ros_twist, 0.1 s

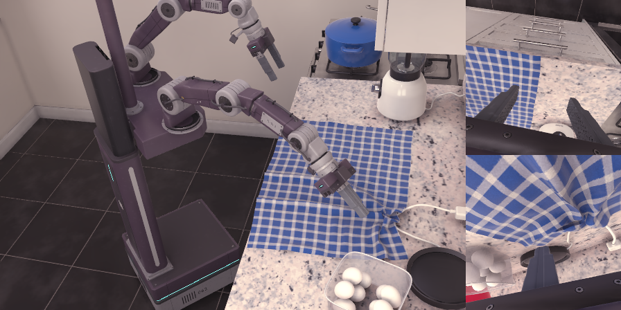R 283 -878 79, 23 -73 -65, 95 31 0, 0. L 418 -253 191, 28 -34 -89, 77 63 0, 80. Camera -449 -1647 1139, 33 71 -62, 87 -49 -10

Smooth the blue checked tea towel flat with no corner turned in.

right_twist: {linear: {x: -0.060, y: -0.036, z: -0.015}, angular: {x: -0.05, y: 0.01, z: -0.11}}
right_gripper: {position: 0.000}
left_twist: {linear: {x: 0.073, y: -0.161, z: -0.127}, angular: {x: -0.22, y: -0.19, z: -0.07}}
left_gripper: {position: 0.042}
